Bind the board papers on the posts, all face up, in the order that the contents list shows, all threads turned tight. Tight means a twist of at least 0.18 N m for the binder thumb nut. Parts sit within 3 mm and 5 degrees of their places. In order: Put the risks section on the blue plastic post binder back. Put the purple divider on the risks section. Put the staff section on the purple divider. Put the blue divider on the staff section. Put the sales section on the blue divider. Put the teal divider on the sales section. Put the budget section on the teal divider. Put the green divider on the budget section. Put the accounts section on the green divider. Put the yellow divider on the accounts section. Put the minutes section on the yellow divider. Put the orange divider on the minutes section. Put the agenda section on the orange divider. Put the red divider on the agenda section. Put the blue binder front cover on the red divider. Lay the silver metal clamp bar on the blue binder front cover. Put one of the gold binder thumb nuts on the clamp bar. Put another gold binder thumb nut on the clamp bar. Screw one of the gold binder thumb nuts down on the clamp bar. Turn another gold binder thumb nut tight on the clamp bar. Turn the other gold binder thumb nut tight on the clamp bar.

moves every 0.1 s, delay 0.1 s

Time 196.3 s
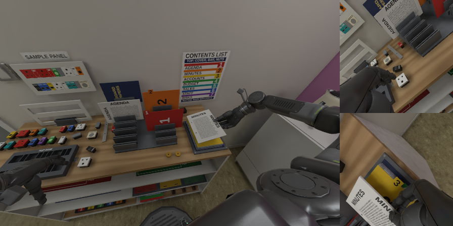C542 R570618362405529486525594521000t516540623i521554625m505551624r487548621l473551610e626554291 L404610286500600500507500400096t515512623i521394624m504394625r487393622l472396602e370559191

R502501500
R503501500i498477488r502494497
R503502500500501501500
R501504501500500502500
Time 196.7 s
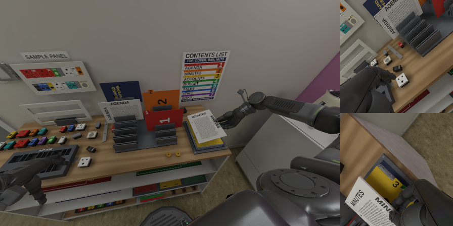C542 R571619362405528486525594521000t515540623i521554625m505552624r488548621l473551610e626555291 L404610286500600500507500400096t515512623i521394624m504394625r487393622l472396602e370559191

R501508501500500505500
R500513500500500508500m500495498r500496498
R500516500500500509500
R499515500500500508500
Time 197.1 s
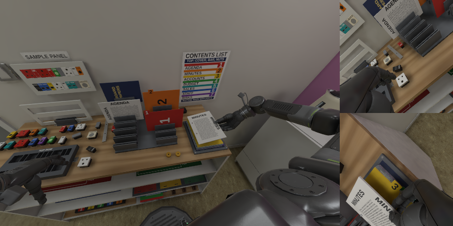C542 R571623362403521486517596521000t515540623i521554625m505552624r488548621l473551610e625556292 L404610286500600500507500400096t515512623i521394624m504394625r487393622l472396602e370559191

R499510500r501494497
R498507499500500500500
hold
hold
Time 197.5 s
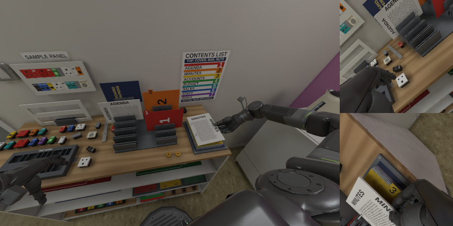C542 R571627362402516486513597522000t515540623i521554625m505552624r487548621l473551610e624559294 L404610285500600500507500400096t515512623i521394624m504394625r487393622l472396602e370559191

hold
R498498500500500498500
R498498500500500496500t499526487i498482491m500496498r501495498
R497497500500500495500t499509497i499494498m500498500r500498499
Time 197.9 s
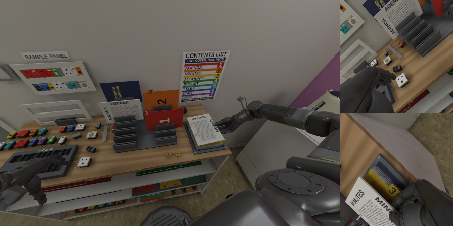C542 R571627362403518486515596522000t515540623i521553625m505552624r487548621l473551610e624559293 L404610285500600500507500400096t515512623i521394624m504394625r487393622l472396602e370559191

R497497500501500494500t500500499i499501500m500501500r500501500l500501500
R498497500501500495500t500500499i498502500m500502500l500502500
Rt500500499i500502500m500503500r500503500l500503500
R499498500500500498500t499499500i500502500m500503500r500503500l500503500
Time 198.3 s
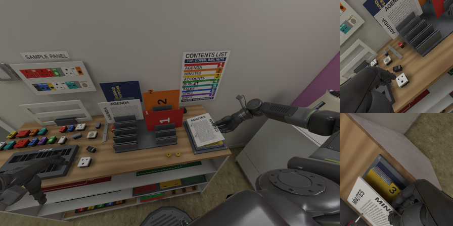C542 R571627362404525486522595522002t516537623i521555625m505553624r487549621l473552610e625557293 L404610286500600500507500400096t515512623i521394624m504394625r487393622l472396602e370559191

Rt499496500i500505500m500505500r500507500l500506500
Rt499496501i499505500m500505501r500508500l500510500
Ri499505500m500504501r500508500l499508500
Rm499503501
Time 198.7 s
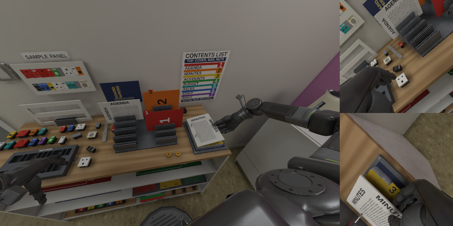C542 R571627362404526486523595522011t515534624i521561626m505559625r487557621l473560610e625557292 L404610286500600500507500400096t515512623i521394624m504394625r487393622l472396602e370559191

Ri500501499
Ri500498500
hold
R500500501i501497500
R502501501
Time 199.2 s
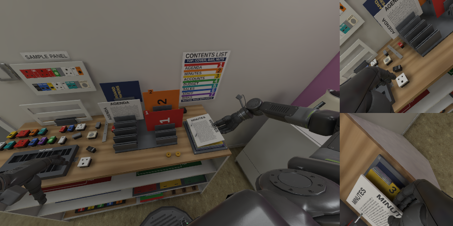C542 R571627362404526486523595522014t515533624i520562626m504561625r487561621l472563610e625557292 L404610286500600500507500400096t515512623i521394624m504394625r487393622l472396602e370559191

R506502501
R510503502i500498499
R513503503
R515503503
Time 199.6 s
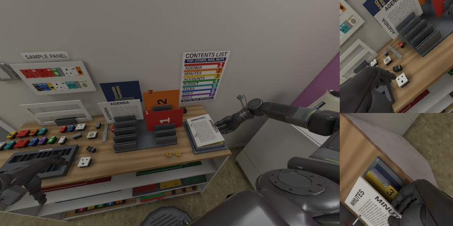C542 R573628363404526486523595522013t515533624i522561625m504561625r487561621l472563610e625557293 L404610286500600500507500400096t515512623i521394624m504394625r487393622l472396602e370559191

R514498502
R511490502i499500500
R507480502i500501501
R503473502501499499500
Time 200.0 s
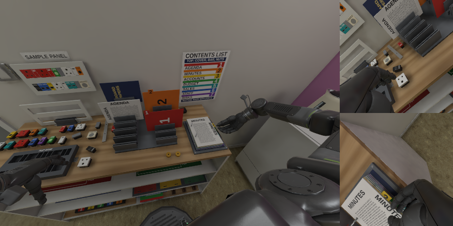C542 R579627363404526486523595522012t515533624i521560625m504561625r487561621l472563610e625557293 L404610286500600500507500400096t515512623i521394624m504394625r487393622l472396602e370559191

R495470503503497497500
R486470506507494495500
R476472508511491492500
R468473510514488490500
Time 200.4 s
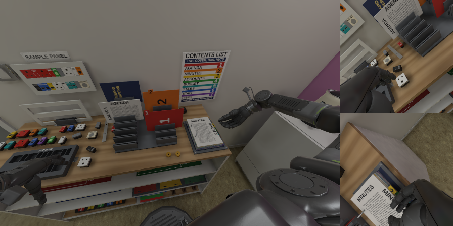C542 R578616365406530484525593528013t515533624i521561626m504561625r487561621l472563610e626554291 L404610286500600500507500400096t515512623i521394624m504394625r487393622l472396602e370559191

R463474510516487488500
R462475511517487488500
R461475511517487488500
R461475510516487488500
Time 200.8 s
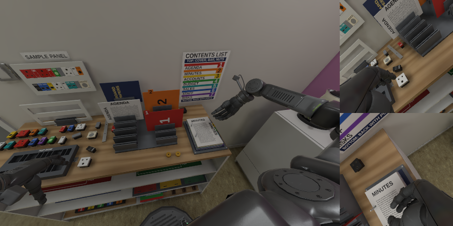C542 R565607369416549477532580551013t515533624i521561626m504561625r487561621l472563610e625555293 L404610286500600500507500400096t515512623i521394624m504394625r487393622l472396602e370559191

R461475510516486488500
R461475510517486488500
R461475510517487488500e482506526
R461475509516487488500
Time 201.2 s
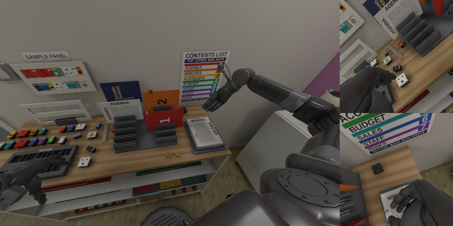C542 R550598373431568475532560573013t515533624i521561626m504561625r487561621l472563610e620560301 L404610286500600500507500400096t515512623i521394624m504394625r487393622l472396602e370559191

R461475509516487488500
R461477508516486488500
R462476508517486488500
R461476508517486488500
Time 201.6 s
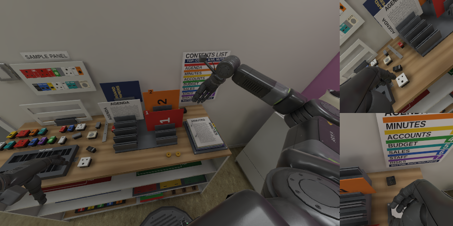C542 R536589377448583481525536590013t515533624i521561626m504561625r487561621l472563610e611562312 L405610286500600500507500400096t515512623i521394624m504394625r487393622l472396602e370559191

R461477508517487488500
R462479508516487488500
R462480508516487488500
R462483507516487488500
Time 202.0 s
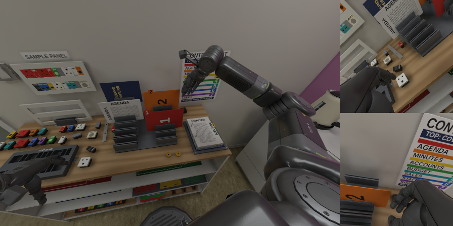C542 R521580381466594493511511599013t515533624i521561626m504561625r487561621l472563610e599562323 L405610285500600500507500400096t515512623i521394624m504394625r487393622l472396602e370559191

R462485507517486488500
R462486507517486488500
R464488507517487488500
R464491507516487489500e473493511
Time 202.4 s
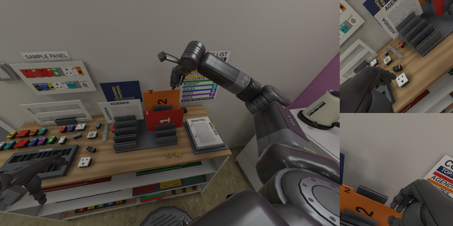C542 R507574385483598510492488599013t515533624i521561626m504561625r487561621l472563610e586560330 L405610285500600500507500400096t515512623i521394624m504394625r487393622l472396602e370559191

R469497506514488490500
R476503504511491492500
R486508502508494495500
R493509501
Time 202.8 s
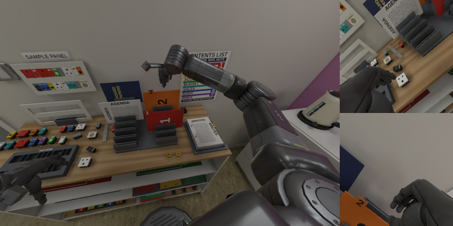C542 R494573388494596527474472592013t515533624i521561626m504561625r487561621l472563610e577559334 L405611285500600500507500400096t515512623i521394624m504394625r487393622l472396602e371559191

R499507500
hold
hold
hold
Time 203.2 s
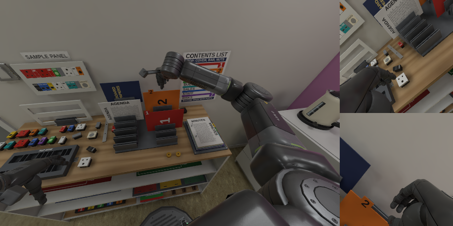C542 R492576388495595530471469591013t515533624i521561626m504561625r487561621l472563610e576560334 L405610285500600500507500400096t515512623i521394624m504394625r487393622l472396602e370559191

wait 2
R502500500
R503500499
hold
R502499499
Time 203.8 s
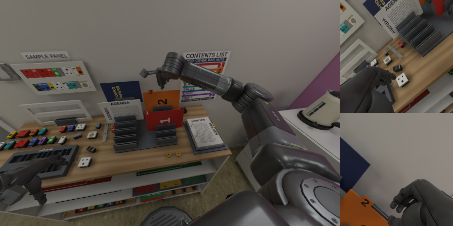C542 R493576388495595530471469591013t515533624i521561626m504561625r487561621l472563610e577560334 L405610286500600500507500400096t515512623i521394624m504394625r487393622l472396602e370559191

hold
hold
R501502500
R501506500
R501511499
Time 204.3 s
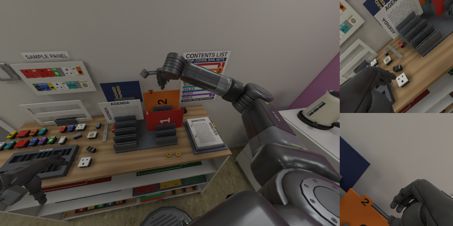C542 R493577388495595530471470591013t515533624i521561626m504561625r487561621l472563610e577561334 L405610286500600500507500400096t515512623i521394624m504394625r487393622l472396602e370559191

R500515499
R501518499
R501518499t500503500i500496500m500497500r500498500l500496500
R501513499t500505500i500494500m500495500r500496500l500494500
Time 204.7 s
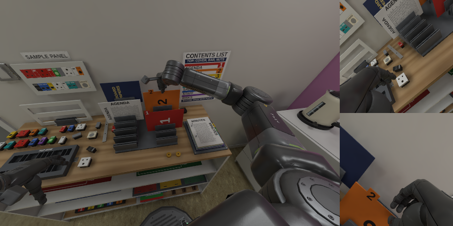C542 R493583388495595530471470591013t515533624i521561626m504561625r487561621l472563610e578563333 L405610286500600500507500400096t515512623i521394624m504394625r487393622l472396602e370559191

R501508500i500493500m500494500r500496500l500494500
Rt500504500i500493500m500494500r501496500l500494500
R501500500t500504500m500494500r501495500l500495500
Rt500501500m500499500r500494500l500495500
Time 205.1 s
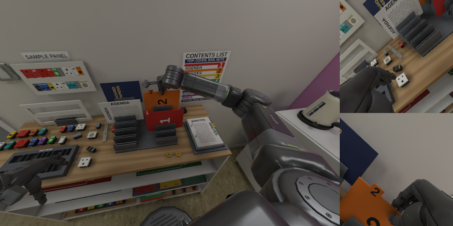C542 R493586388495595530471469591001t515538625i522554627m504553626r488556621l472555610e578565333 L405610286500600500507500400096t515512623i521394624m504394625r487393622l472396602e370559191

Rt502515494i499490496m501497498r500492500l500495500
Rt504529485i498482491m501494495
Rt505537478i497477488m501491494r500497500
Rt505535480r501493497
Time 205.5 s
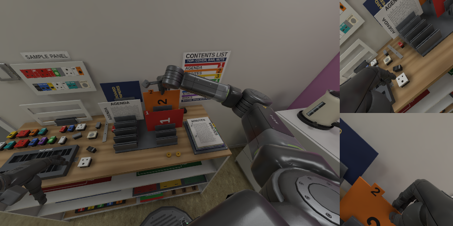C542 R493586388495595530471470591000t515541623i519553626m504552624r487550622l472550610e578565333 L405610286500600500507500400096t515512623i521394624m504394625r487393622l472396602e370559191

R501497500i500476488m500490495r502492496l501498499
R501495499
R501490500499500500500m500491495
R500483500496500499500e495488503
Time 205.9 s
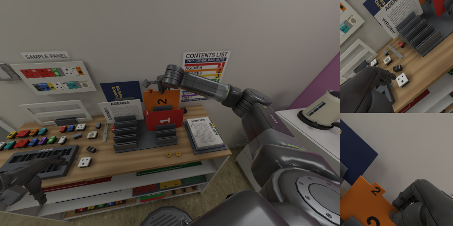C542 R493585388495595530471470591000t516541623i521552626m503551624r488549622l473548609e578565333 L405610285500600500507500400096t515512623i521394624m504394625r487393622l472396602e370559191

R500476501493501498500e490481505
R500470501489501498500
R503464500487501499500
R508461499487503501500
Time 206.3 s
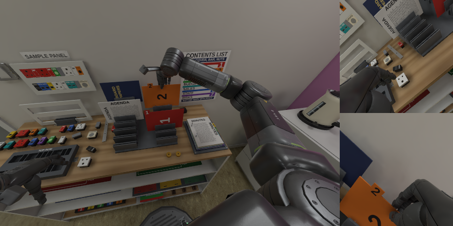C542 R493576388497598519471481594000t516541623i521552626m503551624r488549622l473548609e575559335 L405610285500600500507500400096t515512623i521394624m504394625r487393622l472396602e370559190

R515461497487506503500
R523464494487510506500t503534481m501493497r501496498
R530468492486513509500
R536474491485515510500
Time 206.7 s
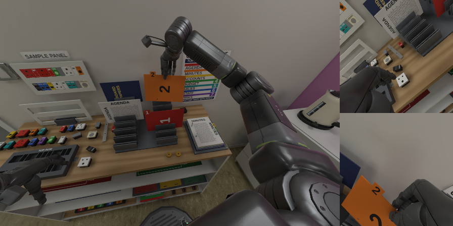C542 R499561386492600501481497598000t516541623i521553626m503550624r488547621l473548609e573551335 L405610285500600500507500400096t515512623i521394624m504394625r487393622l472396602e371559190

R538480491484516511500
R538486491485516511500
R538491491485516511500e525499491
R538497490484516511500
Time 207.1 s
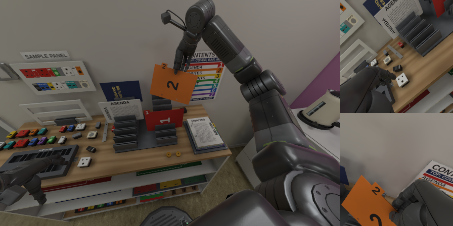C542 R513554382475595484501517599000t516541623i521553626m503550624r488547621l473548609e580549333 L405610285500600500507500400096t515512623i521394624m504394625r487393622l472396602e370559190

R538502490484516511500
R538508490484516511500
R537512490484516511500
R537516489484516511500
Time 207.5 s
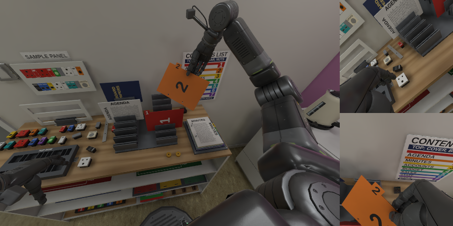C542 R527555377455585472519539590000t516541623i521553626m503550624r488547621l473548609e591551328 L405610285500600500507500400096t515512623i521394624m504394625r487393622l472396602e370559191

R537519489484516511500
R537520489484516511500
R537520489484516511500
R536520488484516510500
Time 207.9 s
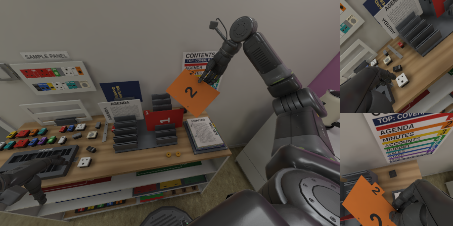C542 R541563373436569467529562573000t516541623i521553626m503550624r488547621l473548609e604557319 L405610285500600500507500400096t515512623i521394624m504394625r487393622l472396602e370559191

R537521488484516511500
R536521488484516511500t502534481r500495497
R536523489485515511500
R534527489485515510500
